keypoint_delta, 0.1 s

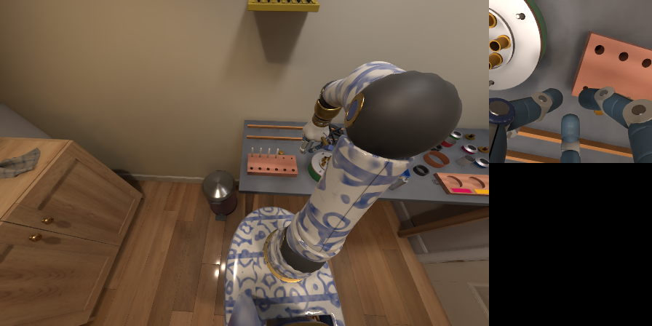R 260 530 429, 1 100 0, -95 1 31, 18, tips 0 -17 147, 14 9 147, -15 9 147. Base. Camera 672, 0 83 56, 100 0 0

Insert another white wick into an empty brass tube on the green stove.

R443501519502501499493500500t500501500i500500500m500500500 B500500500
